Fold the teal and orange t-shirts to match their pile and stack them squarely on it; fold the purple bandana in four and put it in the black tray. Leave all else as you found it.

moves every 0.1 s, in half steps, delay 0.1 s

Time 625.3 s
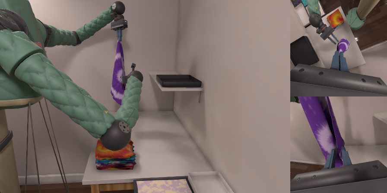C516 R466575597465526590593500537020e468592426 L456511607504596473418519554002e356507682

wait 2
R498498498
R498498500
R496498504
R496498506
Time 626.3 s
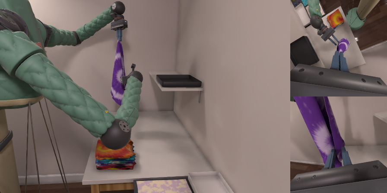C516 R465577600465526590593500537020e468592429 L456511607504596473418519554002e356507682

R499498508
R501498508
R501500508
R500500506
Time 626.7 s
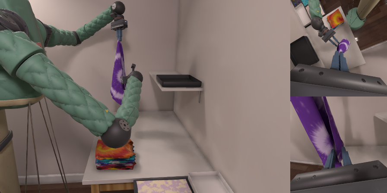C516 R466577602465526590593500537020e468592431 L456511607504596473418519554002e356507682

R500498504
hold
hold
R498496498
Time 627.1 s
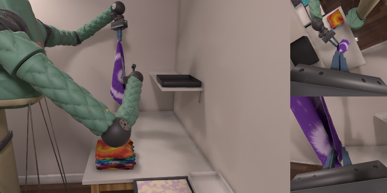C516 R466577603465526590593500537020e468592432 L456511607504596473418519554002e356507682

hold
hold
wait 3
R500498498500504500500
R500500498500506500500
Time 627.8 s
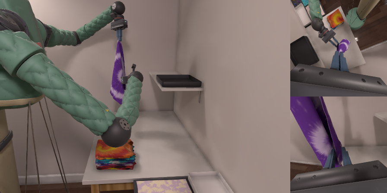C516 R466577604466526590593500536020e468592432 L456511607504596473418519554002e356507682

R500502498500508500500
R500504498500510500500
R500506498498510500500e502498504
R502508500498512498500
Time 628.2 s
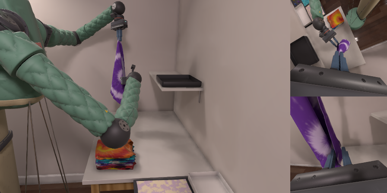C516 R467579604472527592596500529020e467593431 L456511607504596473418519554002e356507682

R502508500500512498500
R500508498500512500500
R500506498498512500500
R500508498498512500500
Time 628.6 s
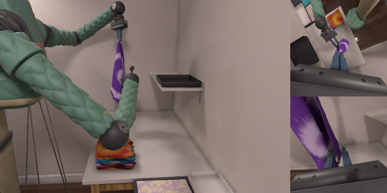C516 R467581604480528594598500521020e465595430 L456511607504596473418519554002e356508682

R500508498500512500500
R502510498500512498500
R500510498498512498500e485514509
R500508498498510500500
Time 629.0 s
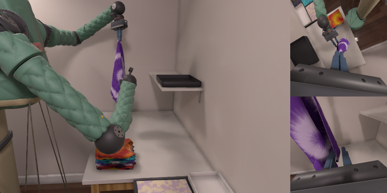C516 R468584604489529595599500512020e461599430 L456511607504596473418519554002e356508682

R500506496500508500500
R500504496500508500500
R498500498
R498500498500502500500
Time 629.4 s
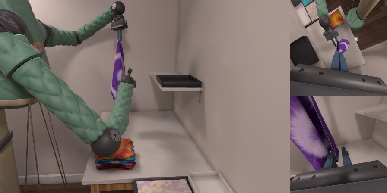C516 R468585604494529595600500507020e457602430 L456511607504596473418519554002e356507682

R498498498
hold
hold
hold
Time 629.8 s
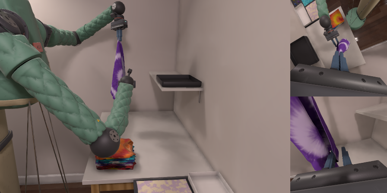C516 R468586604494529595600500506020e457603431 L456511607504596473418519554002e356508682

hold
hold
R496502496500500500490
R492506495
hold
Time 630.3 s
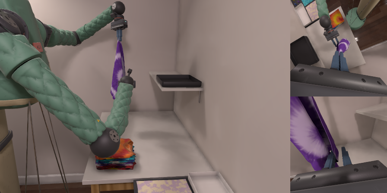C516 R468586604494529595600500506020e457603430 L456511607504596473418519554002e356507682

hold
hold
hold
hold
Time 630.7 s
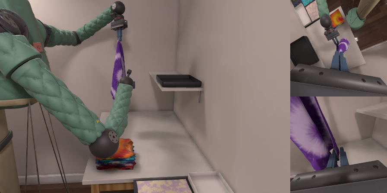C516 R468587604494529595600500506010e456603430 L456511607504596473418519554002e356507682

R496496496500500500490
R494496496
hold
hold
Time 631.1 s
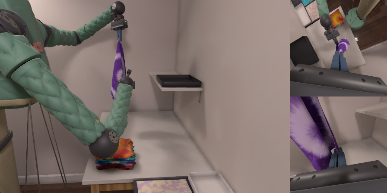C516 R467587604494530595600500506002e456604430 L456511607504596473418519554002e356507682

hold
hold
hold
hold
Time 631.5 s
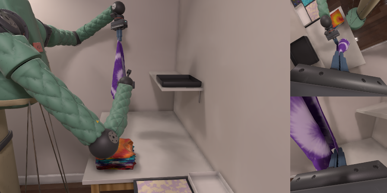C516 R467587604494530595600500506002e456604430 L456511607504596473418519554002e356507682

hold
hold
hold
hold
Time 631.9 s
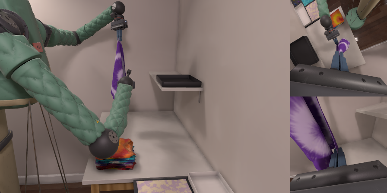C516 R467587604494530595600500506002e456604430 L456511607504596473418519554002e356507682

hold
hold
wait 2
R498496494498500498500 L496500498500502498500
R497496490496500498500 L496504502500506496500
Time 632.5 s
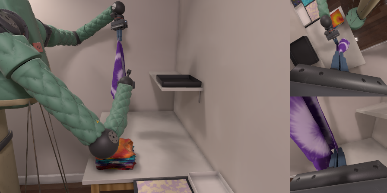C516 R467587604494530595600500506002e456603430 L456511607505596473419519555002e355507682

R495496486494500498500 L494506506500512494500
R493498483492500499500 L493508509500516494500
R494498478490498499500 L491512511501520492500
R494498476488498499500 L491514513501524490500
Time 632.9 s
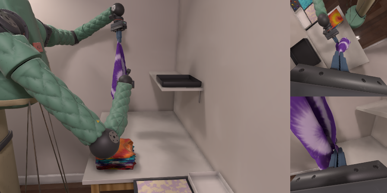C516 R466587601494536593600499507002e458602428 L455514610506596472427523564002e350506682

R494498474486500499500 L489516515501526490500
R492498475486500499500 L489516515501524490500
R492496477486498497500 L491516513501524490500
R492496477486498497500 L491516513501524490500
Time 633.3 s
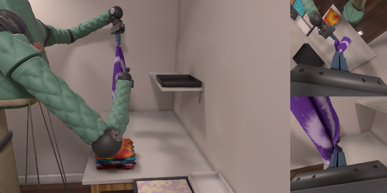C516 R465587596494545589600499507002e461599426 L454518613508596472442528577002e342503682

R494496476486498499500 L491516515501526490500
R494498476486498499500 L491516515501526490500
R492498479486500499500 L491516513501524490500
R492498477486500499500 L489516513501524488500
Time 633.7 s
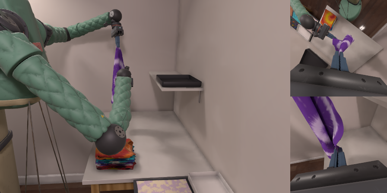C516 R465587591494555584600499508002e465596425 L452522617510595471460531586002e334500682

R492496477486498497500 L489518513499526488500
R492496479488498497500 L491518513499526490500
R492496479486498499500 L491518513501524490500
R492496479486498499500 L491518513501524490500
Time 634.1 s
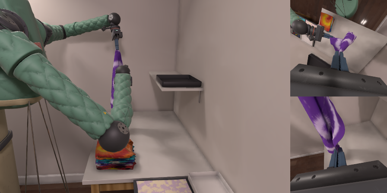C516 R463587587494563577600498509002e468592424 L450527621512594468480533592002e327495681

R492494481486498499500 L491518511501524490500
R492494479486500497500 L491520511501526490500
R492494479486500497500 L491518511501526490500
R492494481486498499500 L491518511501524490500
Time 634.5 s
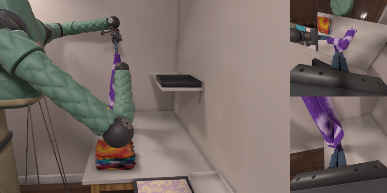C516 R462587583494571570599498510002e472588424 L449532624512593466500534594002e322492680

R492492481486498499500 L491520511501524490500
R493494483488498499500 L491518509501524490500
R495494488492500499500 L494510504
L496502498500504498500
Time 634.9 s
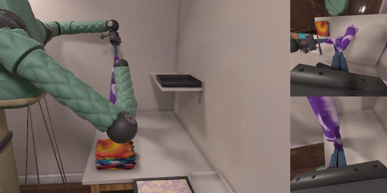C516 R461586580494577564599498511002e475584425 L448536626513593465517533593002e319489679

hold
R498498496
hold
R496496494498498500500 L498500498500506498500
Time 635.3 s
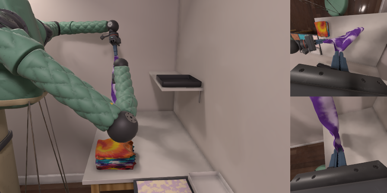C516 R461586580495577564599498511002e475584425 L448537626513593465517533593002e318489679

R493494488492498499500 L494510504502516494500
R493492485488498499500 L493518509501522490500
R493492483488498499500 L491522509501524490500
R491492483486500497500 L491522509501524490500
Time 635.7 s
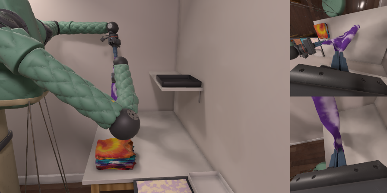C516 R460585577494581558599498512002e478580427 L447541628513592463533531589002e316488678

R490492481486500497500 L491522509501524490500
R493492483486498499500 L491522509501526490500
R495492482486498499500 L492522507501526490500
R493490483486498499500 L492522507501524490500
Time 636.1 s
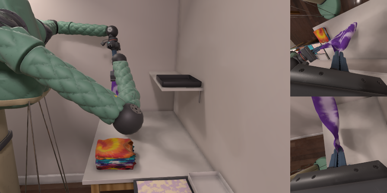C516 R459584574495587549599498513002e481576429 L445546631513591461552527581002e314486678

R493490483486498497500 L490524507501524490500
R491490485486500497500 L490522507501526488500
R491490485486500499500 L490524507501526488500
R491488485486498499500 L492524507501524490500
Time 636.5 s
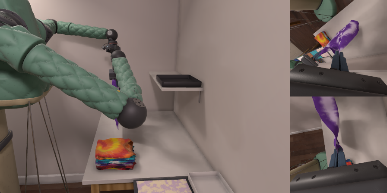C516 R457582571496592539599499514002e484571432 L444552633513590459568522570002e313485677

R491488485486498499500 L492524505501524490500
R491490485486498499500 L492526505499526490500
R493488485488500497500 L492524505501526490500e512520505
R493488487486500497500 L492526505501524490500
